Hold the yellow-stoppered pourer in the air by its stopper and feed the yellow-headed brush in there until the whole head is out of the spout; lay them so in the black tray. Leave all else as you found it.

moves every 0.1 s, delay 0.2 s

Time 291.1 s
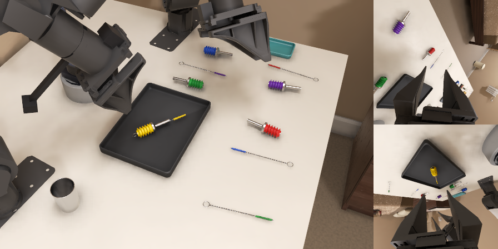C548 R471617370552579532452496588050 L533609388526580446526440424042

done
